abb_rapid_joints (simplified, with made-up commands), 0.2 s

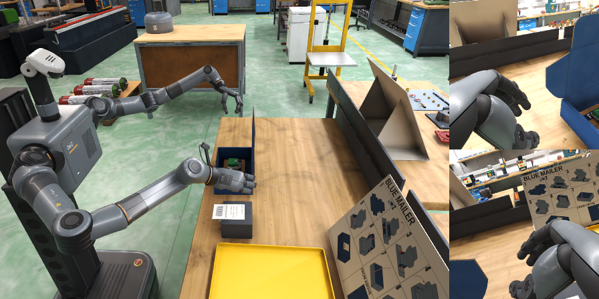R joints 61 56 -62 100 32 -41 120, 732 -74 193, 35 70 -62, 90 -43 2, 34, tips 17 22 123, 26 72 125, 6 72 125, -15 72 121. L joints 43 62 -2 60 91 -78 -6, 663 479 199, 4 -53 -85, -99 10 -11, 34, tips 17 -22 124, 26 -72 125, 6 -72 125, -15 -73 121. Torso joints 574. Base. Camera 739 -913 843, -7 84 -53, 100 6 -4
T_ROB_R: MoveAbsJ [60.7,56.5,-62.1,99.6,32.4,-41.5,120.1], v10, fine, tool0;
T_ROB_R: g_MoveTo 33.5;
T_ROB_R: Set_thumb [16.9,22.0,123.4];
T_ROB_R: Set_index [25.8,71.8,124.9];
T_ROB_R: Set_middle [5.6,72.2,124.6];
T_ROB_R: Set_ring [-14.8,72.2,121.4];
T_ROB_L: MoveAbsJ [43.1,62.1,-1.7,60.1,91.3,-78.4,-5.9], v10, fine, tool0;
T_ROB_L: g_MoveTo 34.1;
T_ROB_L: Set_thumb [17.1,-21.6,123.7];
T_ROB_L: Set_index [25.8,-72.1,124.6];
T_ROB_L: Set_middle [5.6,-72.4,124.6];
T_ROB_L: Set_ring [-14.9,-72.7,120.6];
Set_torso [573.7];
Set_base [0.0,0.0,0.0];

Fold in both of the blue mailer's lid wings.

T_ROB_R: MoveAbsJ [59.3,51.1,-60.7,93.7,26.3,-39.0,125.9], v150, fine, tool0;
T_ROB_R: g_MoveTo 33.8;
T_ROB_R: Set_thumb [16.9,21.7,123.4];
T_ROB_R: Set_index [25.7,71.5,124.7];
T_ROB_R: Set_middle [5.6,71.6,125.0];
T_ROB_R: Set_ring [-15.1,72.1,121.4];
T_ROB_L: MoveAbsJ [45.5,59.8,-2.9,57.0,88.4,-73.0,0.9], v150, fine, tool0;
T_ROB_L: g_MoveTo 34.5;
T_ROB_L: Set_thumb [17.2,-21.4,123.7];
T_ROB_L: Set_index [25.9,-72.5,124.8];
T_ROB_L: Set_middle [5.6,-72.5,124.7];
T_ROB_L: Set_ring [-15.2,-72.6,120.7];
Set_torso [574.5];
